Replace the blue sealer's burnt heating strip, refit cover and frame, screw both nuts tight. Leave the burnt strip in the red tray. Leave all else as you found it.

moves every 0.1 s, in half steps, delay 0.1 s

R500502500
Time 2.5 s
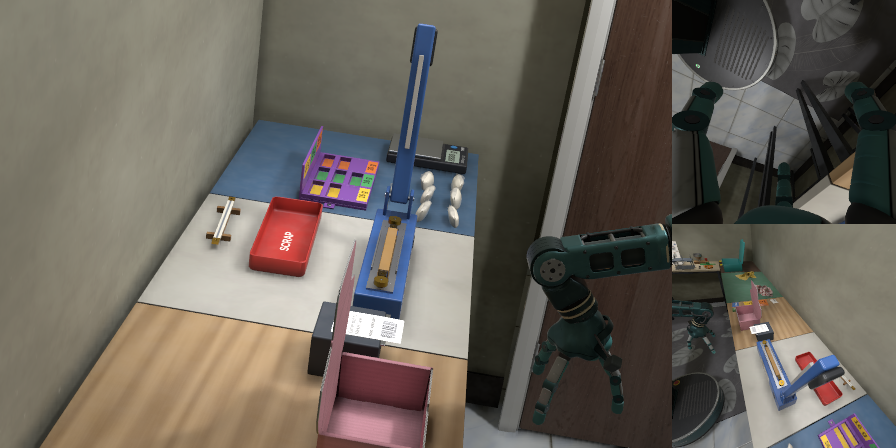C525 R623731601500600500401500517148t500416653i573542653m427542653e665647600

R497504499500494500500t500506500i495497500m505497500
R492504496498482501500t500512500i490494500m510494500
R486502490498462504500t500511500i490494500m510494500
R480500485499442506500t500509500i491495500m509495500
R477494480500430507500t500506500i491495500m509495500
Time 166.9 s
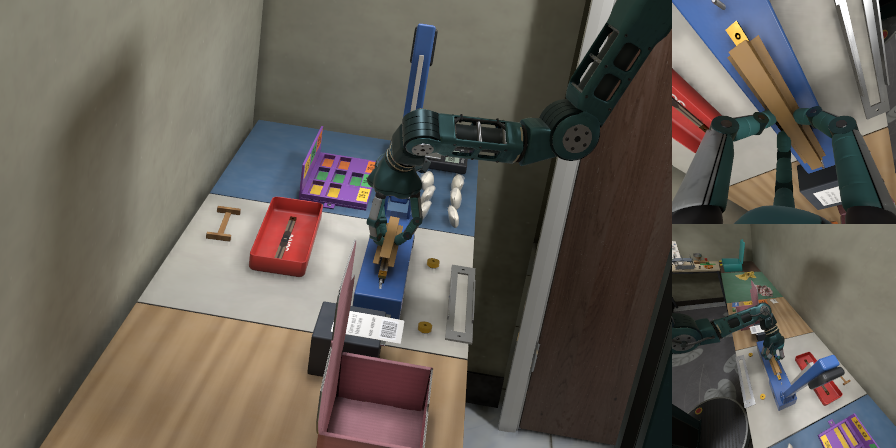C525 R550708685500600500537500407023t500481652i519511652m483510652e621645679

Ri492495497m504500499
Rm504500499
Rm504500499
Ri492494496m504500499
R500502498502498496500m504500499
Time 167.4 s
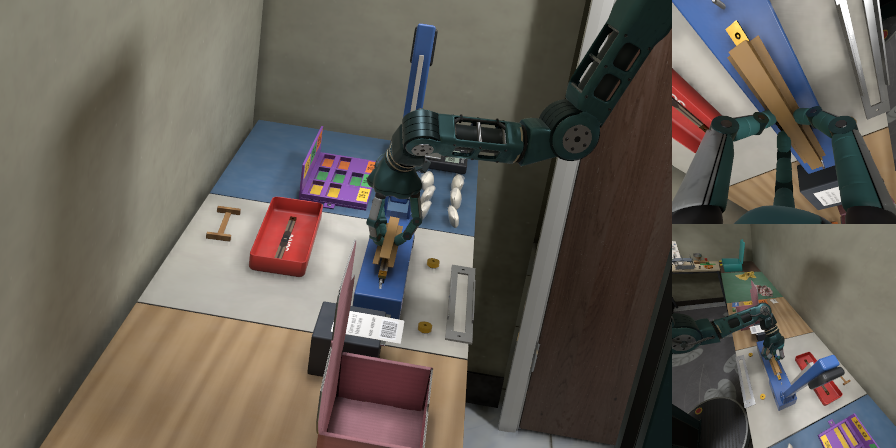C525 R550708685500600500537500407023t500481652i519511653m483510652e621645679

R502504498502498494500i492494496m504500499
R502506498m504500499
R500508500i492494496m504500498
R500512500i492494496m504500498
R500514500i492494496m503501499
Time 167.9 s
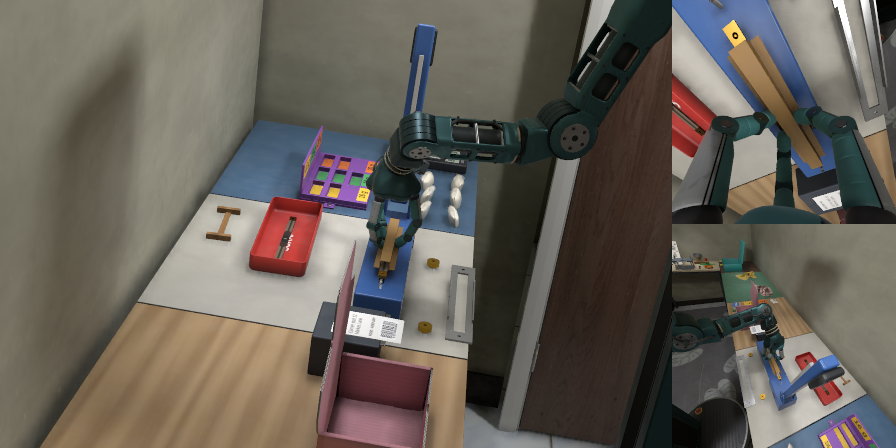C525 R550709685502600501538500407023t500481652i519511653m483510652e620644679

R500516500i492494496m503501499
R500516500i492494496m503501499
R500512500i492494496m503501499
R500508500i492494496m504501499
Ri492494496m504501499
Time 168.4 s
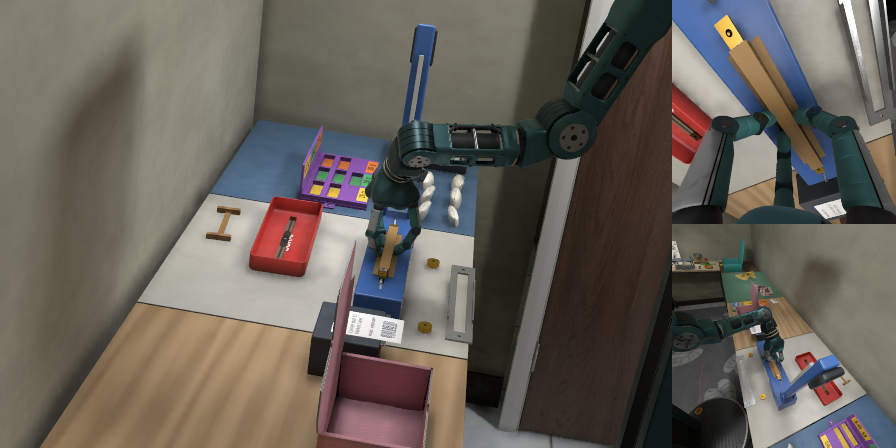C525 R550713685503600501537500407023t500481652i519511652m483510651e620644679

Ri492494496m504501499
Ri492494496m504501499
Ri492494496m504501499
Rt500502499i494496497m503501500
Rt500501500i498498499m501500500
R500498500t500499500i501500500m499500500
R500496500t500499500m499501500
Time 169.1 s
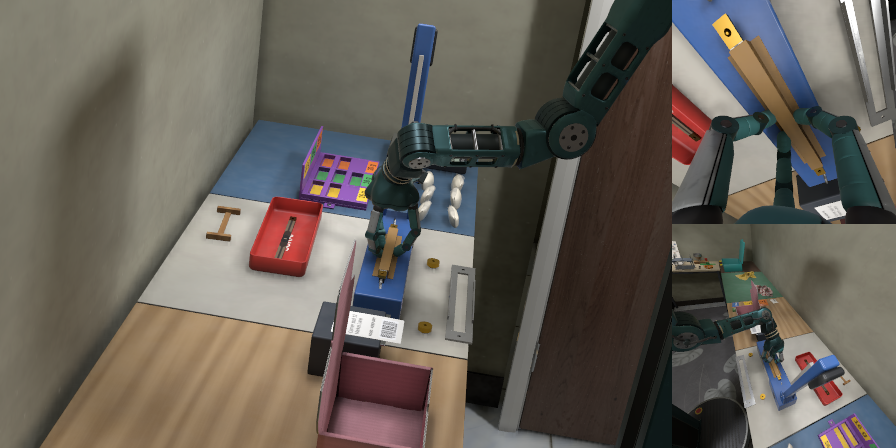C525 R550714685502600501537500407024t500481652i519511653m483510652e620644679

R500494500t500498500i501501500m498501500
R500488500t500497500i502501500m497502500
R500480498t500492500i505503500m494503500
R500478498t500488500i509505499m490506500
R504480500t500484501i512507500m486508501
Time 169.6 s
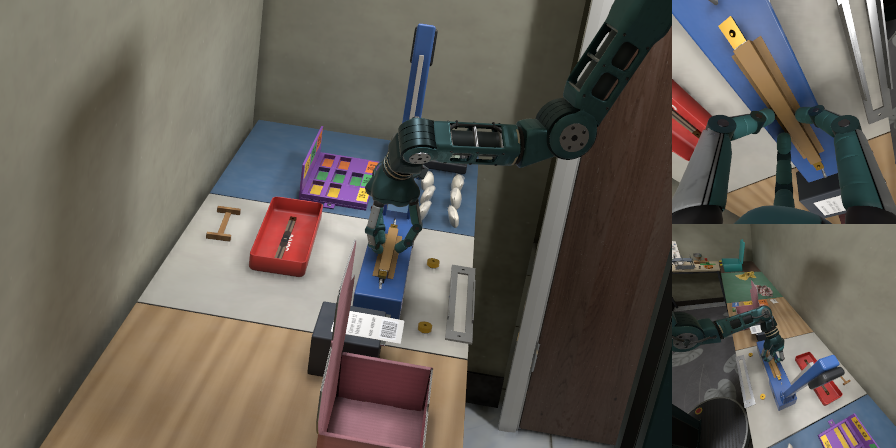C525 R550710685502600501537500407034t500475652i523513653m478512652e620644679

R524478498500502502500t500483500i515508500m483510501
R548480494500504504500t500484500i514508500m485509500
R578498489498504506500m491505500
R602522485498502506500
R608548485i502501500
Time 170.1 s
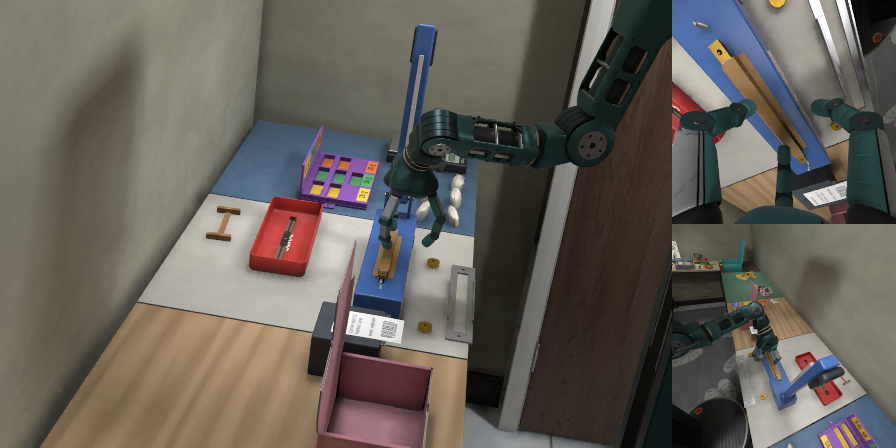C525 R563707683499600500535500406078t500453652i541524652m459524652e638649681

R600562487500496500500
R580566489500496496500
R560562490500498496500
R534544494
R512526498500500498500
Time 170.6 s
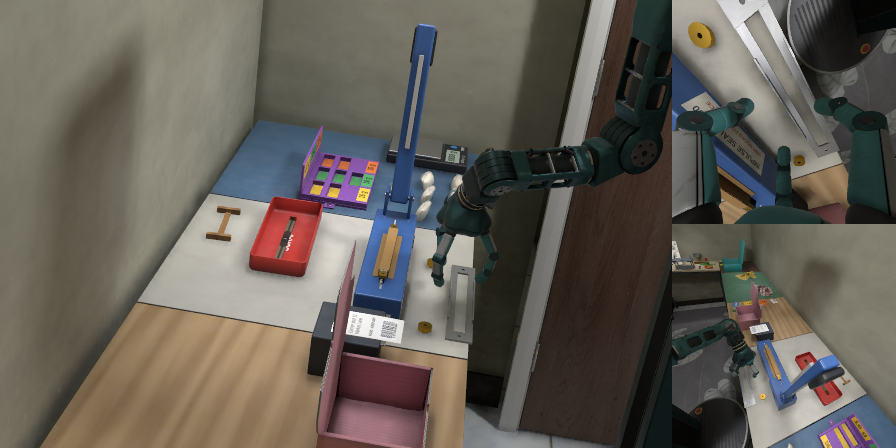C525 R586723680499600500537501407079t500452652i542524652m459524652e653650685

R502510500
R500502500
hold
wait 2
R500506500
R500516498
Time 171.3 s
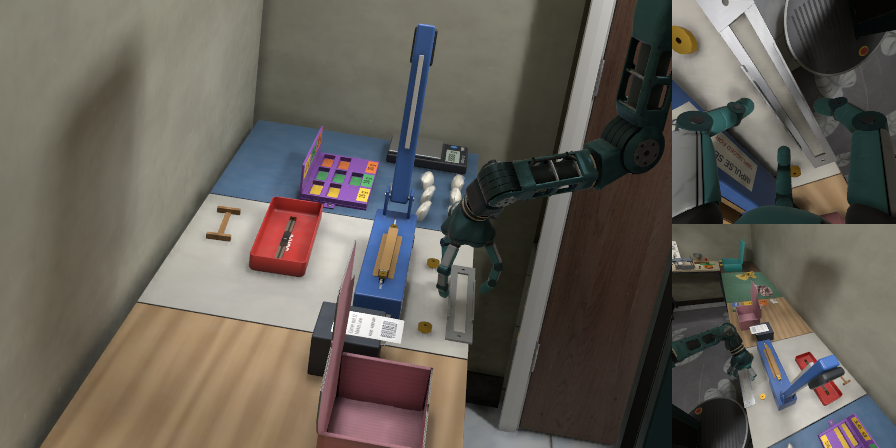C525 R586725680500600500537500407079t500452652i542524652m459524652e653650684

R500524500
R500530500
R500526500
R500516500
R500506500
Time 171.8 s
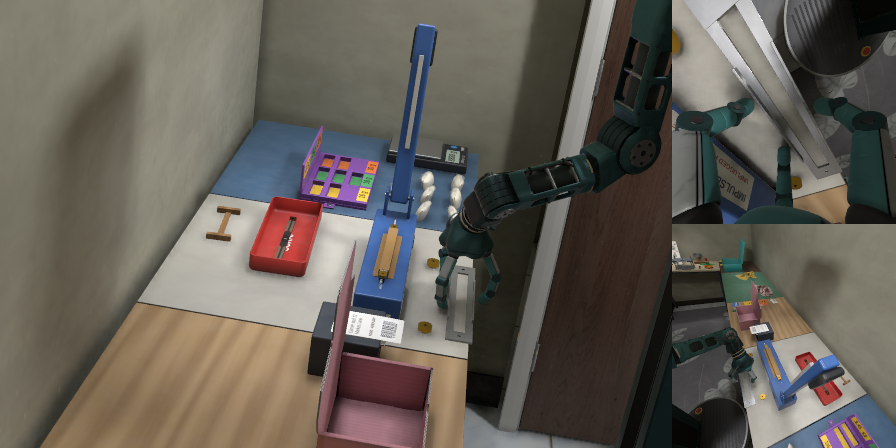C525 R586732680500600500537500407079t500452652i542524652m459524652e650650684

hold
Rm499501500
hold
Rt500503500i498499500m502499500
Rt500508500i493496500m507496500
Rt500512500i490494500m510494500
Rt500503500i496498500m504498500
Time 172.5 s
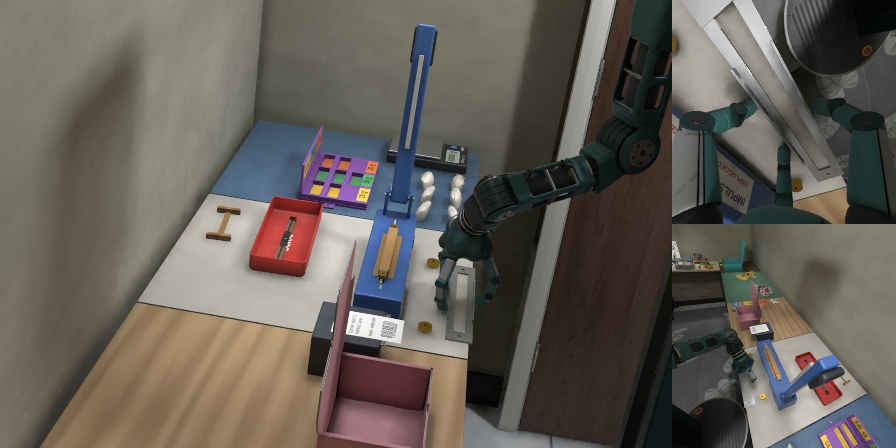C525 R586732680500600500537500407067t500459653i537521653m464521652e650650684

Rt500505498i492495498m508496498
Rt500507498i488493497m510494497
hold
R500492500
R498484500
R492466500
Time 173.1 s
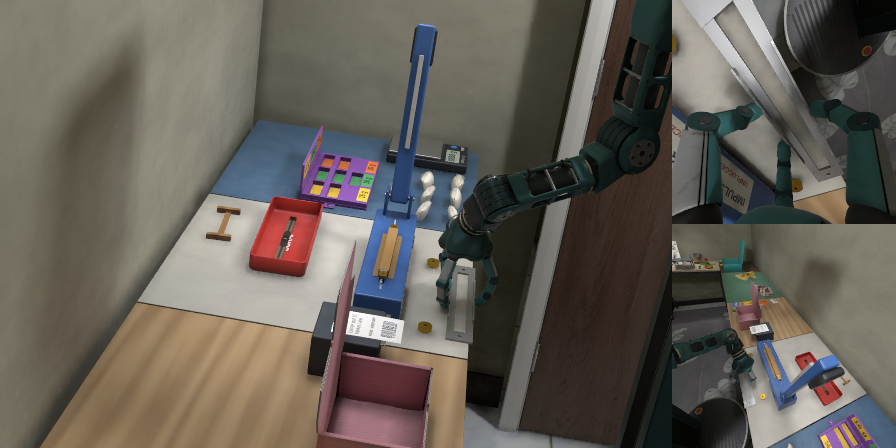C525 R586731680500600500537500407060t500463652i536521653m469518651e651650684

R484450502500498502500
R464434506
R444424510500498502500
R424424511500498502500
R412430511502498500500
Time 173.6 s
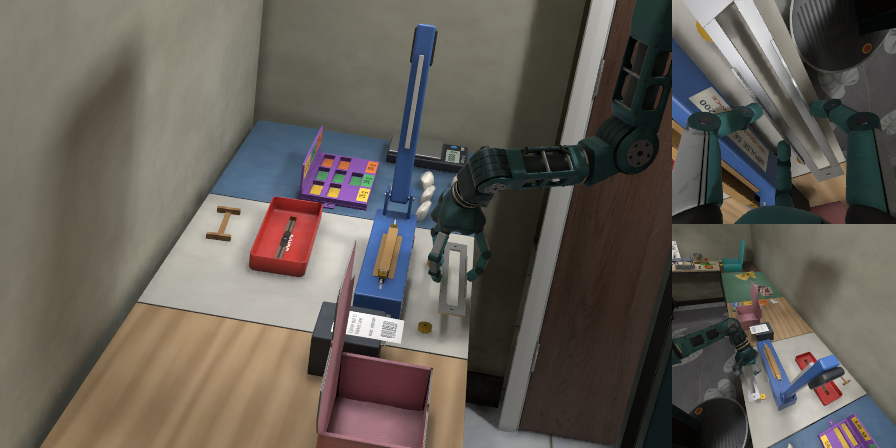C525 R577715681498600500539501408059t500464652i537521653m469518651e645650682

R404444511
R402460513502502498500
R414482511500504498500
R434500510498504498500
R464510506
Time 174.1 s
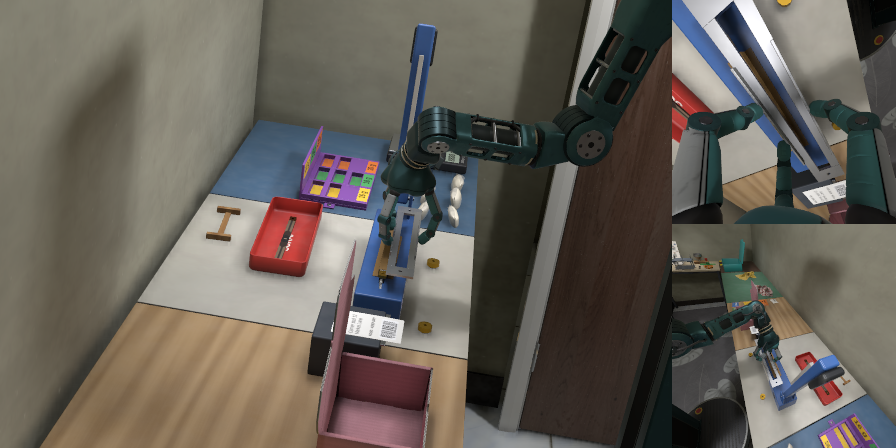C525 R552705685500600500538500407059t500464652i537521653m469518651e622645679

R486510502
R500506500
hold
hold
hold
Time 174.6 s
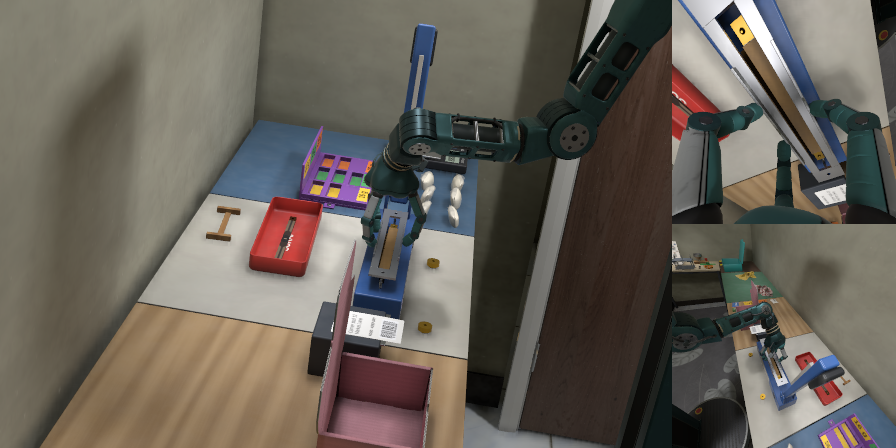C525 R549707685500600500537500407059t500464652i537521653m469518651e620644679

R500500500
hold
hold
hold
R500500500500500498500
R500502500502502498500
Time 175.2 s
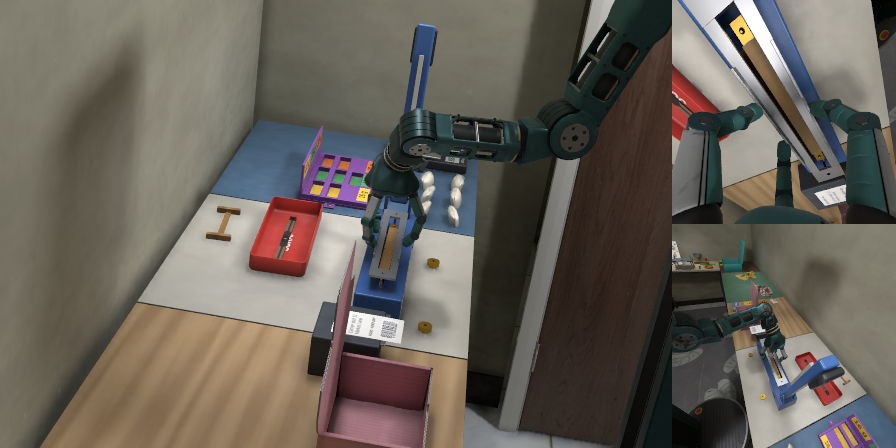C525 R549708685500600500537500407059t500464652i537521653m469518651e620644679

R498504500502502498500
R498506498
R500510500
R502514500
R502516500
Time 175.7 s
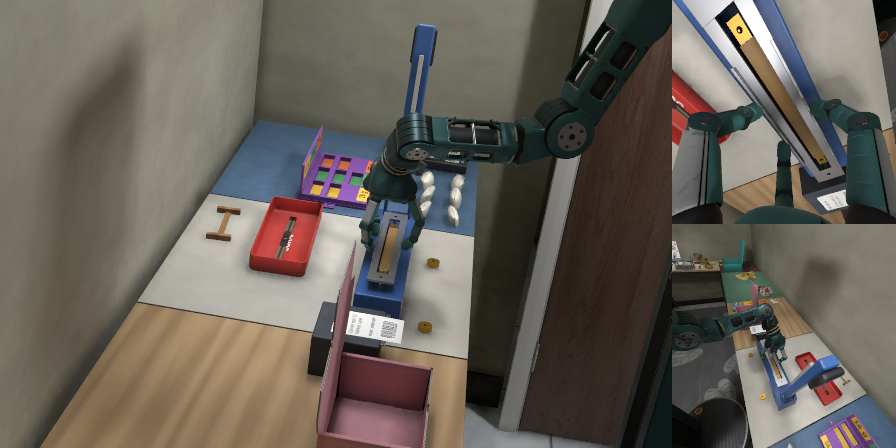C525 R549710685501600501536500407059t500464652i537521653m469518651e619644678

R500514500
R500512500
R500508500
hold
hold
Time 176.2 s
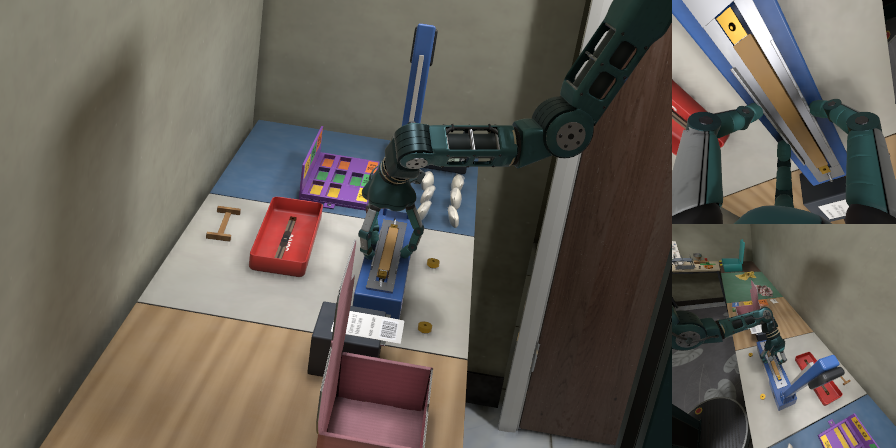C525 R549714685501600501536500407059t500464652i537521653m469518651e618644678

hold
Rt500501500i492495498m502499500
R500496500t500495500i498499499m496503501
R500494500t500491501i503502500m491505501
R500486500t500491501i503502500m491505501
R502480500t500494501i503502500m493504501
R502486500m497502500
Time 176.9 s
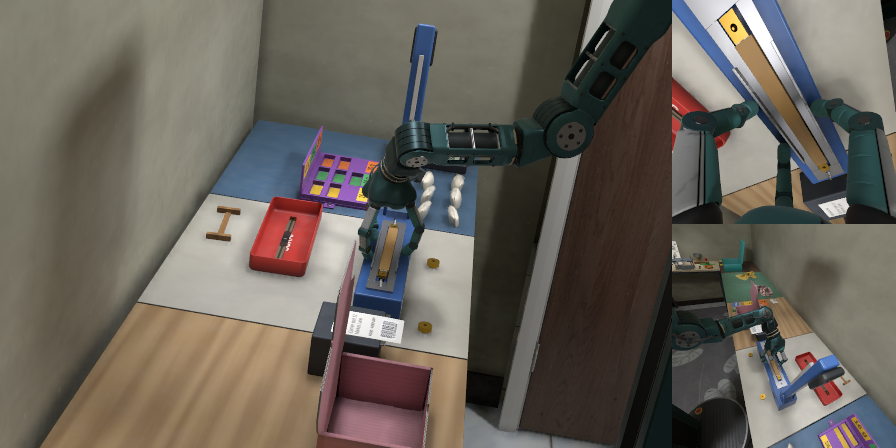C525 R549711685501600501536501407073t500455653i539523653m461522652e619644678

Ri501500500
hold
hold
R498492498t500506500i495497500m505497500
R502486500t500512500i490494500m510494500
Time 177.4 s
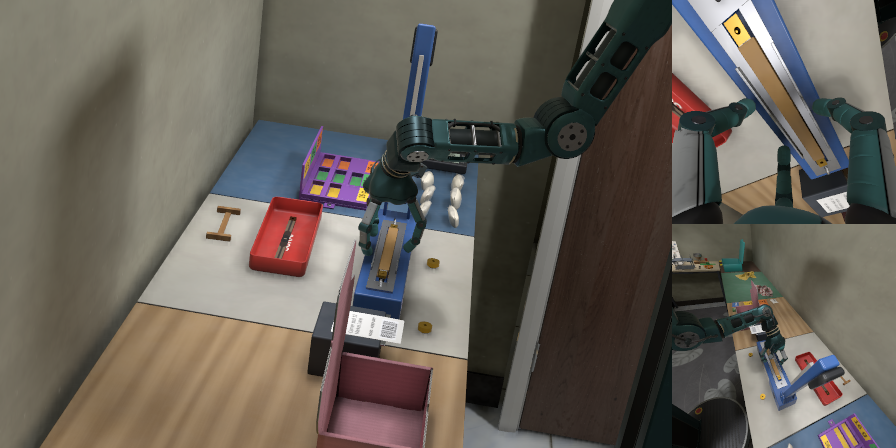C525 R549710685501600501536500407075t500454653i540523653m460523652e619644678

R514478510t500513500i489494500m510494500
R532476522500498502500t500513500i489494500m510494500
R554484538502496502500t500512500i489494500m510494500
R576500553504494502500t500506500i495497500m509495500
R584518563506494502500t500505500i495497500m504497500
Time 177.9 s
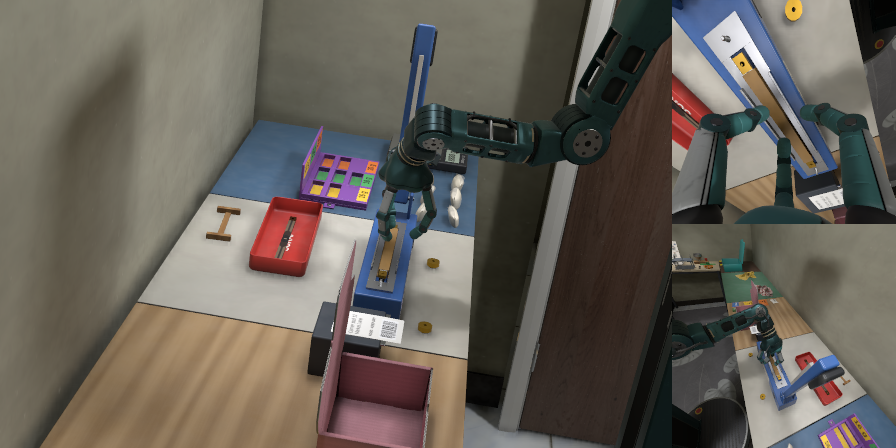C525 R560706693500600502539502408038t500474653i524514653m475514653e633648682

R580534567506494502500t500502499i498499499
R568548566504498500500t500506498i493496498m504497498
R556558564504502498500t500501500i498499500m502499500
R538560556504506498500
R522556542504506498500t500498501
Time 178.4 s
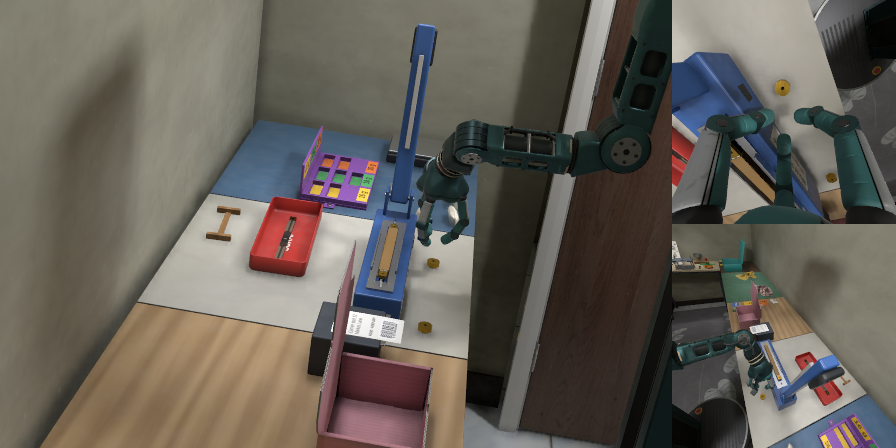C525 R577719710500600506539505408030t500477652i520512652m479512652e648650684

R510538524502504498500
R502522508
R500510500
hold
hold
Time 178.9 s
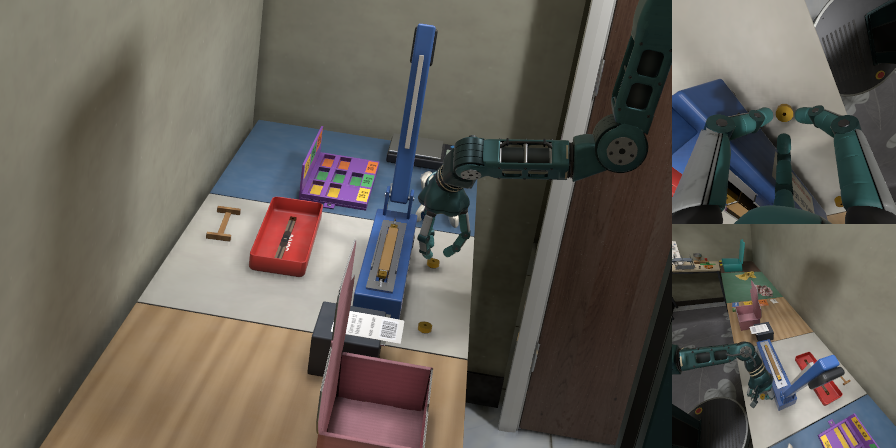C525 R578725713501600507538506408031t500476653i521512653m479512652e647650684

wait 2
R500506500
R500514500500502500500
R500524502
R500530502
R500524500
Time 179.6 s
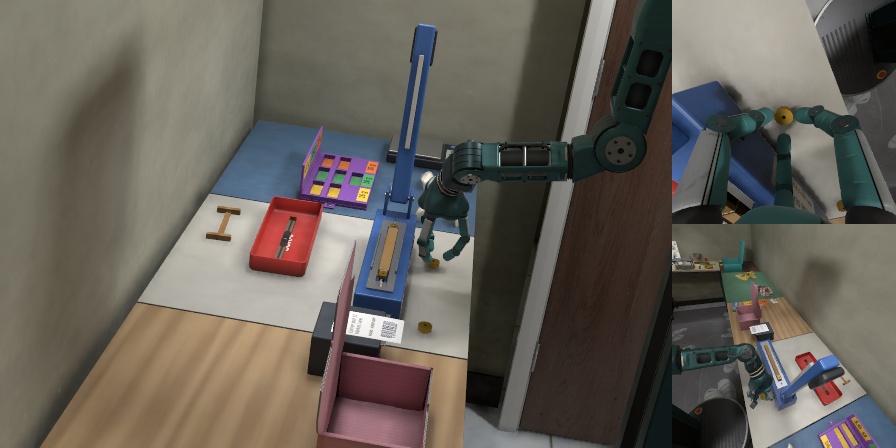C525 R579729714501600507537506407031t500476653i521512653m479512652e645650684

R500514500
R500508500
hold
hold
Rt500503500i497499500m502499500
